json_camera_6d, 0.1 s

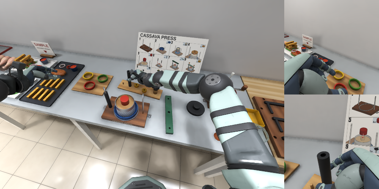R -77 -107 760, -76 24 61, 27 -73 62, 21, tips 13 16 104, 13 62 105, 5 37 62, -9 34 56. L -357 -86 506, 62 -5 79, 65 59 -48, 20, tips 13 -17 105, 13 -62 106, 6 -36 62, -8 -34 55. Base. Head -5 50. Camera 606, 0 -64 -77
{"right": {"position": [-0.077, -0.107, 0.760], "rotation": [-0.595, -0.635, -0.493, 0.268, -0.735, 0.623], "gripper": 0.021, "thumb": [0.013, 0.016, 0.104], "index": [0.013, 0.062, 0.105], "middle": [0.005, 0.037, 0.062], "ring": [-0.009, 0.034, 0.056]}, "left": {"position": [-0.357, -0.086, 0.506], "rotation": [0.438, -0.807, -0.395, 0.655, 0.588, -0.475], "gripper": 0.020, "thumb": [0.013, -0.017, 0.105], "index": [0.013, -0.062, 0.106], "middle": [0.006, -0.036, 0.062], "ring": [-0.008, -0.034, 0.055]}, "base": [0.000, 0.000, 0.000], "head": [-0.093, 0.877]}

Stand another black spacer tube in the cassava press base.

{"right": {"position": [-0.076, -0.106, 0.759], "rotation": [-0.595, -0.635, -0.493, 0.267, -0.735, 0.624], "gripper": 0.014, "thumb": [0.013, 0.020, 0.104], "index": [0.013, 0.058, 0.105], "middle": [0.005, 0.037, 0.063], "ring": [-0.009, 0.034, 0.056]}, "left": {"position": [-0.357, -0.086, 0.506], "rotation": [0.438, -0.807, -0.395, 0.655, 0.588, -0.475], "gripper": 0.020, "thumb": [0.013, -0.017, 0.104], "index": [0.013, -0.062, 0.106], "middle": [0.006, -0.036, 0.061], "ring": [-0.008, -0.034, 0.055]}, "base": [0.000, 0.000, 0.000], "head": [-0.090, 0.876]}
